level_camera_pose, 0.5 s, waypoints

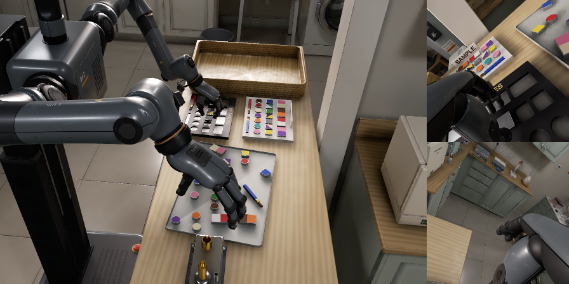R 6 583 540, 0 100 0, 91 0 -41, 96, tips 17 -13 122, 29 106 123, 6 107 125, -18 107 121. L 3 990 1388, -2 100 1, -99 -2 13, 34, tips 16 -21 124, 26 -72 125, 6 -71 124, -13 -40 64. Base. Camera 1033, 1 63 77, 100 -2 0
R501646385500600500591500459096t500500500i500500500m500500500r500500500 L501748597498600501401498513034t500500500i500500500m500500500r500500500 B500500500

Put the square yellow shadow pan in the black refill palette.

L505741590498600501401498512036t500501500i500499500m500498500r500500502
